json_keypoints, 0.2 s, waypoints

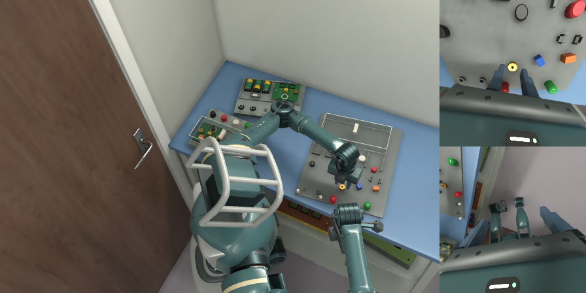R 334 -113 1103, 0 0 -100, 0 -100 0, 110. L 438 180 897, 0 0 -100, 76 -65 0, 33. Base. Camera 93 -585 2477, -4 55 -84, 98 -15 -15
{"right": {"points": [333.8, -113.3, 1222.8, 333.9, -48.1, 1102.9, 333.7, -178.1, 1102.7]}, "left": {"points": [437.6, 179.3, 1016.7, 458.0, 162.4, 896.7, 417.7, 197.3, 896.7]}, "base": [0.0, 0.0, 0.000]}

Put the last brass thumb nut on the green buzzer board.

{"right": {"points": [334.0, -113.4, 1223.1, 334.1, -48.1, 1103.2, 333.8, -178.1, 1102.9]}, "left": {"points": [437.1, 179.5, 1015.8, 457.4, 162.4, 895.8, 417.1, 197.4, 895.8]}}
